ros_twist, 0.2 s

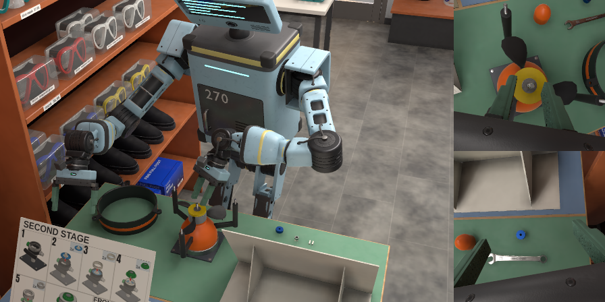R 671 -217 195, 55 23 -81, 38 -93 0, 110. L 433 89 191, 48 -19 -86, -32 -95 3, 34. Base. Camera 1529 845 1259, -71 -43 -56, -51 86 -1

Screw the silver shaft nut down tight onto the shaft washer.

right_twist: {linear: {x: 0.000, y: 0.000, z: 0.000}, angular: {x: 0.00, y: 0.00, z: 0.00}}
right_gripper: {position: 0.110}
left_twist: {linear: {x: -0.102, y: 0.147, z: 0.060}, angular: {x: -0.34, y: 0.59, z: 1.06}}
left_gripper: {position: 0.037}
cmd_vel: {linear: {x: 0.000, y: 0.000}, angular: {z: 0.00}}
